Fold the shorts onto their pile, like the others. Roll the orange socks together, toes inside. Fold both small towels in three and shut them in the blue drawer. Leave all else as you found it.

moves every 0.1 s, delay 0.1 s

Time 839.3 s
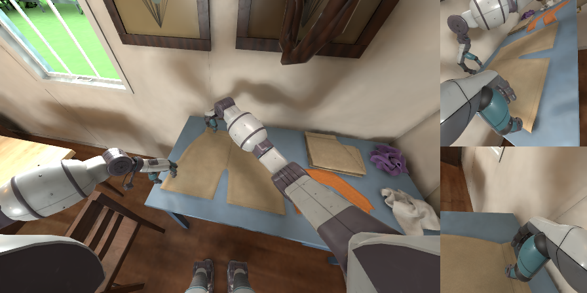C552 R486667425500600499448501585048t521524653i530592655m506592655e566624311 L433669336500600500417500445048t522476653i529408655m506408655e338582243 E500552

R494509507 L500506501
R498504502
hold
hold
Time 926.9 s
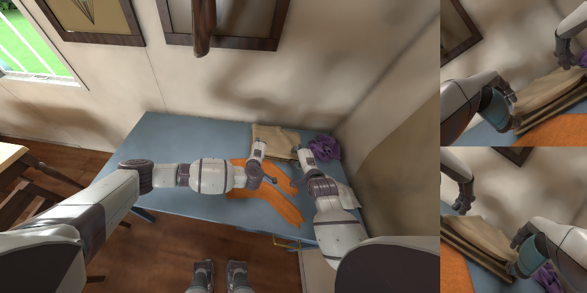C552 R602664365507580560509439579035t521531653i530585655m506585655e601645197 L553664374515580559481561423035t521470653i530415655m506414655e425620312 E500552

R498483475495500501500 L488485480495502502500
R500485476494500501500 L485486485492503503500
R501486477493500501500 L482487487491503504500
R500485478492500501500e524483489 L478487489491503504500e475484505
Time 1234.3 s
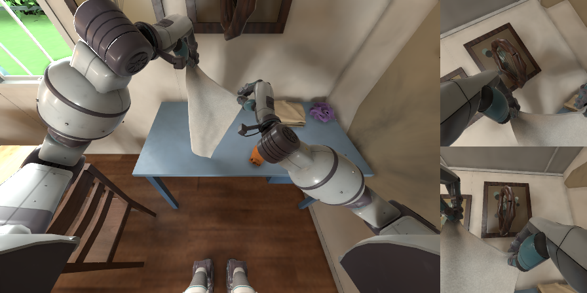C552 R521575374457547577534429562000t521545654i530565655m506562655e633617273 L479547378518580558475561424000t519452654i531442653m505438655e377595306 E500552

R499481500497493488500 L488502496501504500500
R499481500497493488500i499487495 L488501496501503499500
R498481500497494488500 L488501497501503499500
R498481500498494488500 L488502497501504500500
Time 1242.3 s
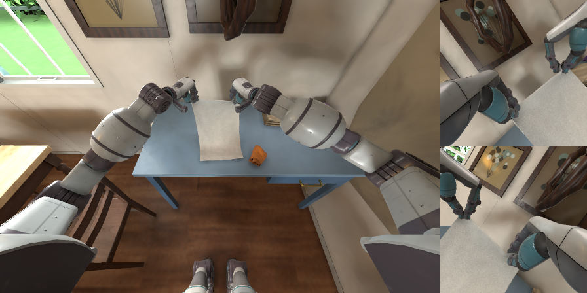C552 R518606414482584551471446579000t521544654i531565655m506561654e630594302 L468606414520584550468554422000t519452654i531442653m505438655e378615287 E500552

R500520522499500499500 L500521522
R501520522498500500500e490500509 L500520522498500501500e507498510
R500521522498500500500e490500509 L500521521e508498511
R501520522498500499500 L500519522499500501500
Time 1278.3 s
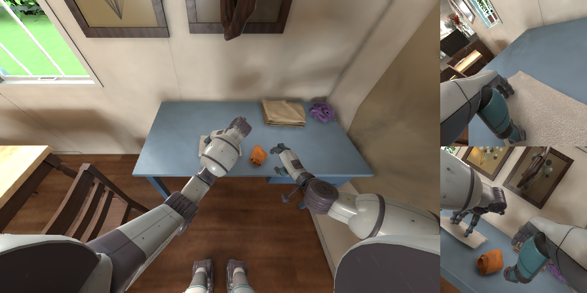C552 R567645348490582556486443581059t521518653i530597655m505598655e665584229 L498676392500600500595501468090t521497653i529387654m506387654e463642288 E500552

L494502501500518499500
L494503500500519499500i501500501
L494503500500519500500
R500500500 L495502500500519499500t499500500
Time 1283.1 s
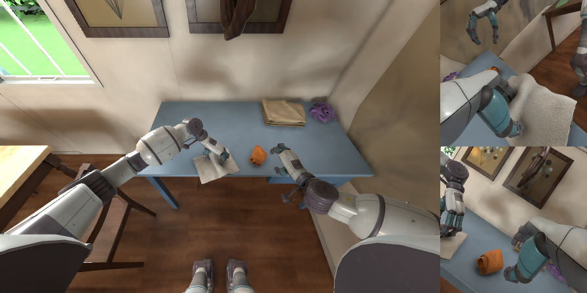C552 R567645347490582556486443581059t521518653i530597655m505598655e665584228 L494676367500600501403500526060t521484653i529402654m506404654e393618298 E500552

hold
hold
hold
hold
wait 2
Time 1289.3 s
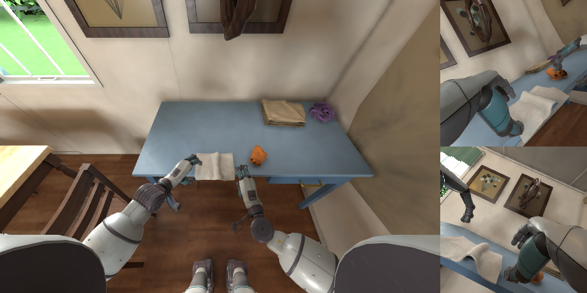C552 R523665335481558579498419559059t521518653i530597655m505598655e626633209 L470663341534582545471555422064t521484653i530400655m506399655e385636198 E500552

R489514497503500501500 L498515490512488496500t500497500i500503500m500501500
R490514498503500501500 L498516490513488497500t500499500i500501500m500502500
R490513499503500501500 L499517490514489497500t500497500i500502500
R491512499502500501500 L499517490515489497500t500499500i500501500
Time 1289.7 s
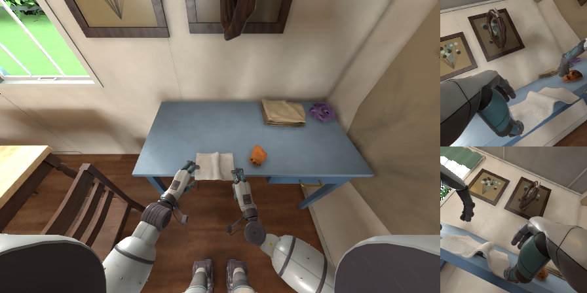C552 R519670335480555581499417556059t521518653i530597655m505598655e621637209 L468667338530571564487569429062t521483653i530402655m506400655e409641179 E500552

R493510499501500501500 L500518491515490498500i500501500m500501500
R495507499501500501500 L501518492515492498500i500499500
R498504499501500500500 L501512495510495499500i500499500
hold
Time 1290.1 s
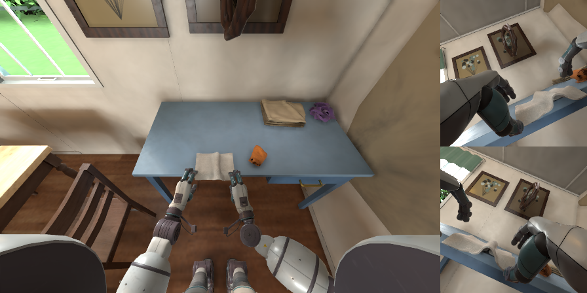C552 R516674334479552583500416553059t521518653i530597655m505598655e618639210 L467673335523555580498583444060t521482653i530402655m506401655e428641169 E500552

hold
hold
hold
R500500500
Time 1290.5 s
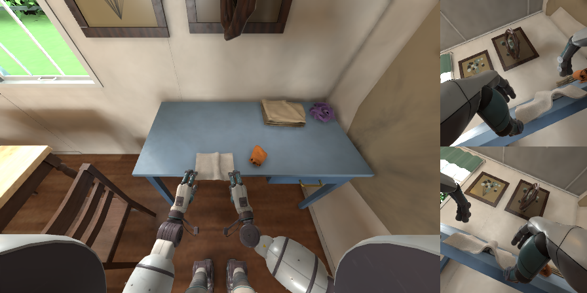C552 R516675334480552583500415553059t521518653i530597655m505598655e618639210 L467675334521552583500585447060t521482653i530402655m506402655e431642169 E500552

hold
L500499500
hold
R499499499 L500499500
hold
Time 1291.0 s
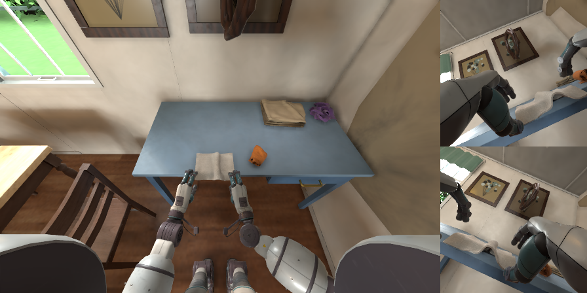C552 R516675334480552583500415553059t521518653i530597655m505598655e618639210 L467674334521552583500585447060t521482653i530402655m506402655e431642169 E500552

R500500500
hold
R498504502501500500500 L503504502502500500500
R494510504504500500500 L509511504504499500500
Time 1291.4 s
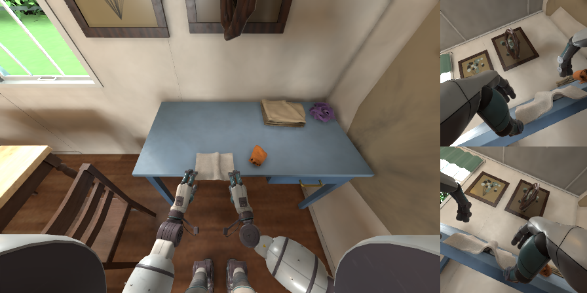C552 R516674334480552583500415553059t521518653i530597655m505598655e617639210 L467674334521552583500585447060t521482653i530402655m506402655e431642169 E500552

R492514507506500500500t500501500 L513515507506499501500i500501500m500501500
R494513510506500500500 L512514509506500501500
R496510513506500500500t500502500i500499500m500499500 L507510512506500500500
R498508516505500500500t501505500i500497500m500498500 L502508515505500499500t500495500i500503500m500502500
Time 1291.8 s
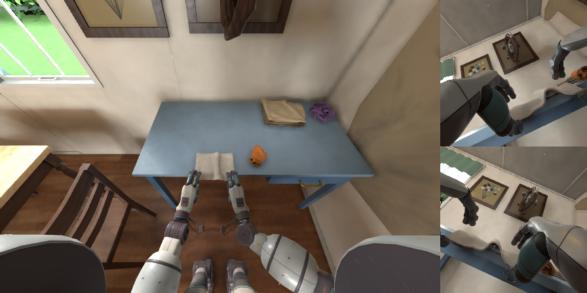C552 R513679337480545587500411546059t521518653i530597655m505598655e614642214 L471679337520546587499589454059t521482653i530402655m506402655e435644173 E500552

R499505517504500500500t500501500i500499500 L501506516504500500500t500499500i500502500
R500504516503500500500 L500504516503501500500t500496500i500504500m500504500
R500503512502500500500t500504500i500497500m500498500 L500503512502500500500t500496500m500502500
R500502507t500501500i500499500 L499502507501500500500t500499500i500501500
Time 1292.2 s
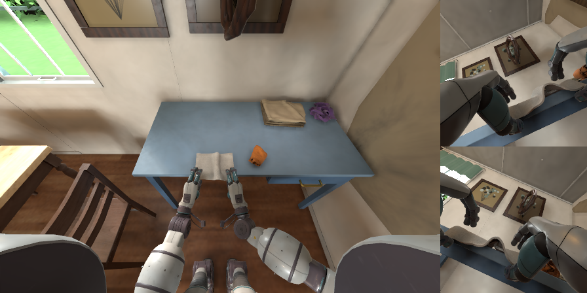C552 R513681344480540589500409541055t521520653i530596655m506596655e611644220 L472681344521540589500591459053t522479653i530405655m506405655e436648180 E500552

Rt500504500i500495500m500495500 Lt500497500i500504500m500504500
Rt500504500i500495500m500494500 L500499501t500496500i500505500m500505500
R500498500i500495500m500494500 Li500505500m500505500
Rt500504500i500495500m500494500 L500498501t500495500i500505500m500505500
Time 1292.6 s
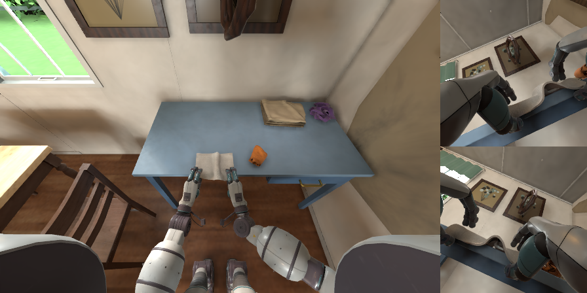C552 R513681345480540589500409541047t522524653i530592655m506591655e610645221 L472681345521540589500591459047t522476653i530409655m506409655e436649182 E500552

R501498500t500504500i500495500m500494500 L500498500t500496500i500505500m500505500
Rt500504500i500495500m500494500 L500498499t500495500i500505500m500505500
R500498499t500506500i500495500m500494500 Lt500495500i500506500m500505500
Ri500495500m500495500 L500499499t499495500i500506500m500505500
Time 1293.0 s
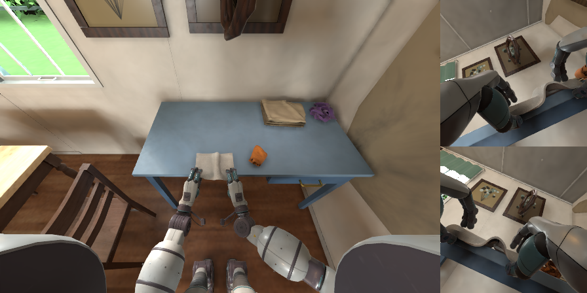C552 R513681345480540589500409541034t522529653i530585655m506583655e611644221 L472680345521540589500591459034t522470654i530416655m506416655e436649182 E500552

Rt500507500i500495500m500494500 Lt499495500i500506500m500505500
R500500499i500495500 L500499499t500495500i500505500m500505500
R500500499499500500500t500504500i500495500m500495500 L500499499499500500500t500495500i500506500m500505500
Rt499505500i500495500 Lt500494500m500505500
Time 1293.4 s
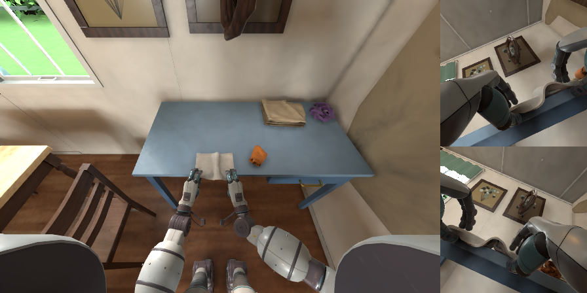C552 R513680344480540589500409541021t522536653i530579655m506577655e611644221 L472680344521540589500591459021t521464654i530423655m506422655e436649181 E500552

R500499499499500500500t499505500i500495500m500494500 L500500499499500500500t500494500i500506500m500506500
R500500499499500500500t500505500i500495500 L500500499499500500500t500494500m500505500
R500500499498500500500t500505500i500494500m500493499 L500500499498500500500t500494500i500506500m500506500
R500500499t500506500i500494500m500492499 L500500498t500494499i500507499m500507499
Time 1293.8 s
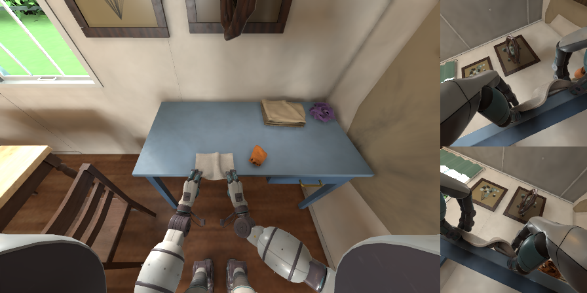C552 R513680344480542589500409542012t521541654i530573655m505573656e611644220 L472680344521541589500591458010t521458654i530428655m506427655e436648181 E500552

Rt500506500i500494500m500497499 Lt500493499i500508499m500507499
Rt500507499i500494499 L500501499499500500500t500497499i500508499m500503498
Rt500508499i500493499 Lt500492498i500506498m500505498
Rt500506499i500492499 Lt501485496i499510496m500508497
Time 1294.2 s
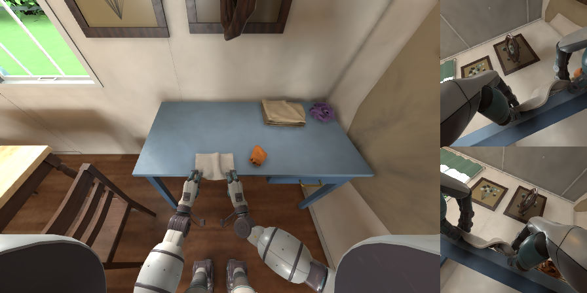C552 R513680344480542588500410543006t522544654i530568655m505573656e611644220 L472680344521543588500590457007t521457654i530431656m506428656e436648180 E500552

Rt500507498i500494498m501494497 Lt502479493i499513494m500510496
Rt501515495i499490496m501491496 Lt502479493
Rt502521493i499487495m501489496 Lm501509496
R500501500499500500500t502521493i499485494
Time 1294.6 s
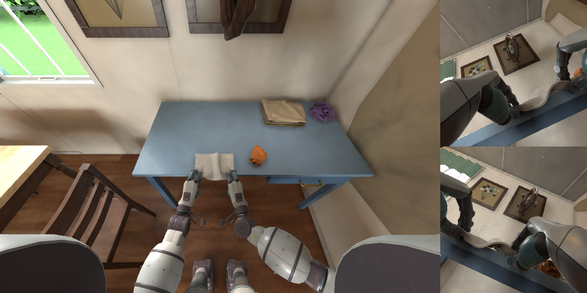C552 R513680344480542588500410543003t522546654i530567656m506572655e611644220 L472680344521543588500590456004t521454654i530431656m505429656e436648180 E500552

Lt502482494
hold
R500500500 L500500500499500500500
R501492500496500501500 L499492501495500500500
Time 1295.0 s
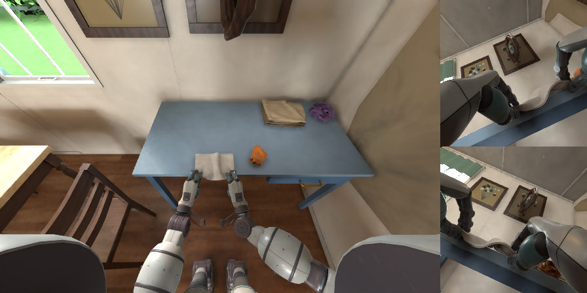C552 R513680344480543588500410544002t522546654i530567656m506571656e611644220 L472680344521543588500590456004t521454654i530431656m506429656e436648180 E500552

R502483500491500501500 L498483501491500499500
R502476500489500500500 L498476501490500499500
R502474500490500500500 L499474500490500500500
R503474501490500500500 L498474500490500500500
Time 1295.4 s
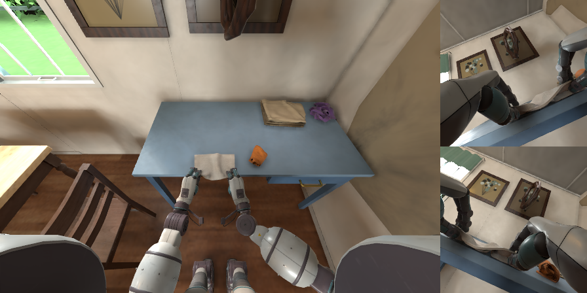C552 R513673344480552583500416554001t522546654i530567655m506567655e613643216 L471673344521552583500585447002t521454654i530431655m506432655e435647177 E500552

R503474502491500500500 L498474501490500500500
R503473502491500500500e509494501 L498473502491500500500
R503473501491500500500 L498473502491500500500
R504471503491500500500 L498472503491500500500
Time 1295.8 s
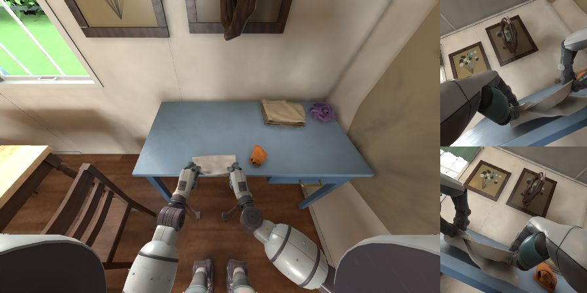C552 R515663344479563575500423564001t522546654i530567655m506567654e615641214 L471664344521563575500577436002t521455654i530432655m506433655e436646176 E500552

R504473503491500500500 L498473503491500500500
R504471504491500500500 L497470504492500500500
R504470505491500500500e516492526 L497470505491500500500
R504470505491500500500e516491529 L497470506491500501500e497509520
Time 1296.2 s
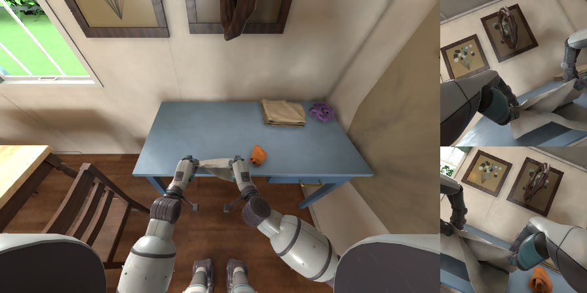C552 R516653345479572567500432573000t522546654i530566655m506566654e620639219 L470653345522571567500568427002t521455654i530432655m506433655e437648179 E500552

R505472506492500500500 L498471506492500501500e489508523
R503481504 L498481503e488505516
L498492501498500500500e493502507
Le498500501
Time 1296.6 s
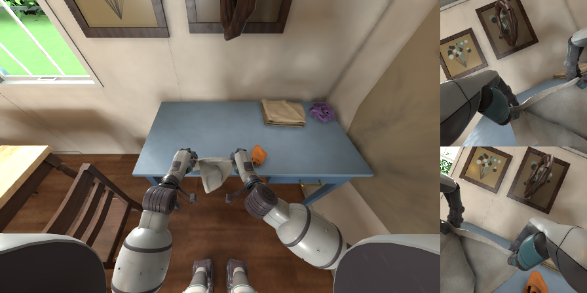C552 R518644346479577560500439579000t522546654i530566655m506566654e625635229 L469644346521577560500561421002t521455654i530432655m506433655e434650186 E500552

hold
hold
hold
hold
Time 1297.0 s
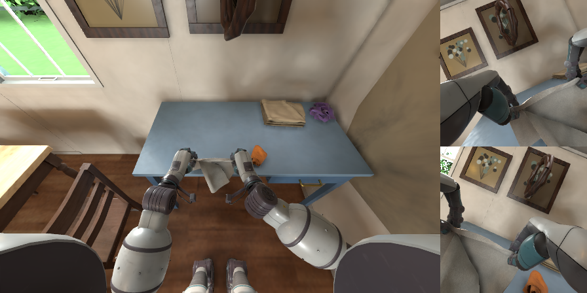C552 R518644347479577560500438579000t522546654i530566655m506566654e625636230 L469643347521577560500561421002t521455654i530432655m506433655e434651187 E500552

hold
hold
hold
hold
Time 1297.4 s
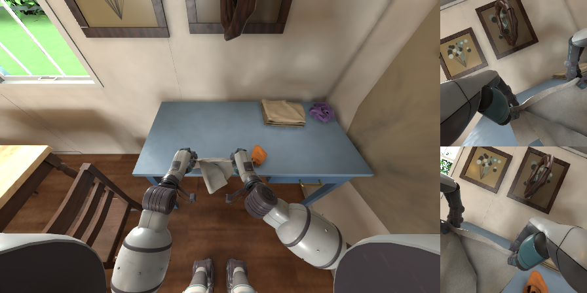C552 R518644347479577560500438579000t522546654i530566655m506566654e625636230 L469643347521577560500561421002t521455654i530432655m506433655e434651187 E500552

hold
hold
hold
hold
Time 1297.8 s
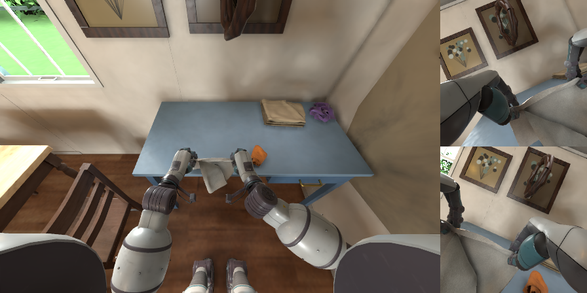C552 R518644347479577560500438579000t522546654i530566655m506566654e625636229 L469643347521577560500561421002t521455654i530432655m506433655e434651187 E500552

hold
hold
hold
hold
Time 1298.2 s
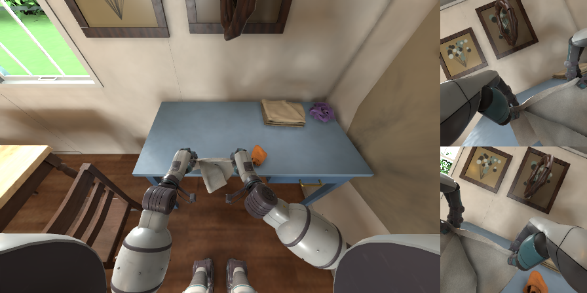C552 R518644347479577560500438579000t522546654i530566655m506566654e625636229 L469643347521577560500561421002t521455654i530432655m506433655e434651187 E500552

hold
hold
hold
hold
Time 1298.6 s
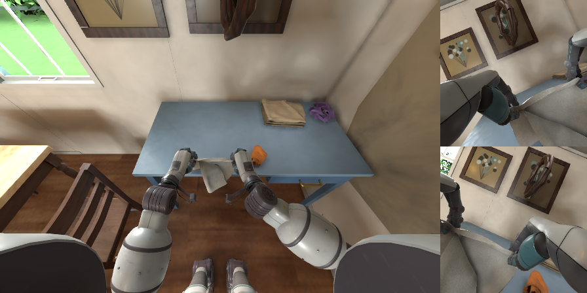C552 R518644347479577560500438579000t522546654i530566655m506566654e625636229 L469643347521577560500561421002t521455654i530432655m506433655e434651187 E500552

hold
hold
hold
hold
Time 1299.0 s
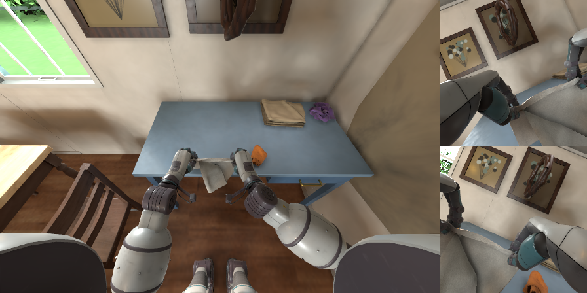C552 R518644347479577560500438579000t522546654i530566655m506566654e625636229 L469643347521577560500561421002t521455654i530432655m506433655e434651187 E500552

hold
hold
R499500494496499500500 L501501494497499500500e494499498
R498501488493499500500 L502502488494499500500e487497497
R497502484492500500500 L503503484493499500500e480496497
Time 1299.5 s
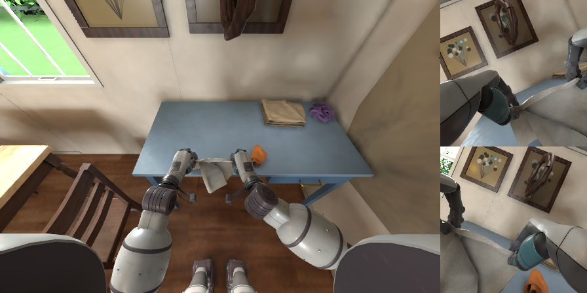C552 R517644345479579558500441581000t522546654i530566655m506566654e625635229 L469644345521579558500559420002t521455654i530432655m506433655e433650186 E500552

R497504484492500500500 L503503484492500500500e478496499
R497506483491500500500 L503507483491500500500e484496500
R497504484491500500500 L503504484491500500500e493498498
R497509482490500500500 L503509482490500500500e499498496
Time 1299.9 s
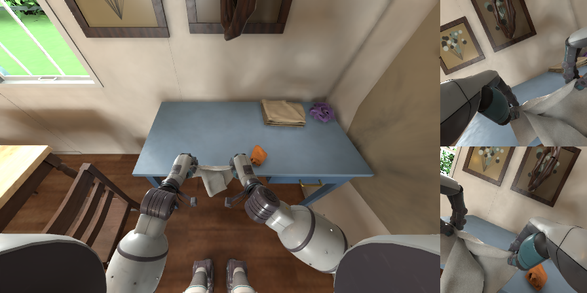C552 R516645338479585549500450587000t522546654i530566655m506566654e626635230 L471646339521584549501550414002t521455654i530432655m506433655e426649186 E500552

R498509482490500500500 L502509482490500500500
R498510482489500499500 L502510482489500500500
R498511482489500499500i499487495 L502511482489500500500
R497513481489499500500 L502513481488501500500
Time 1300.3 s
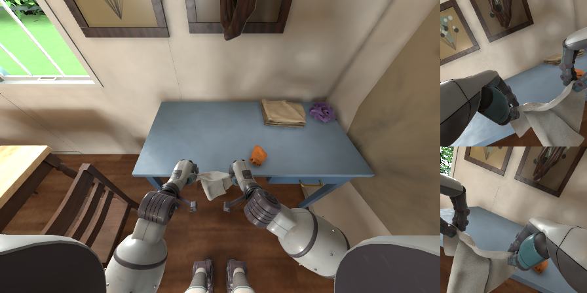C552 R515649330479591536500463593000t521545654i530566655m506566654e626635229 L471650330521591537501538407002t521455654i530432655m506433654e426648183 E500552

R498513481489500500500t502521493 L502514482489501500500e488497501
R499509488492500500500 L501509488492500501500e487498503
Le493499503
L500500499499500500500
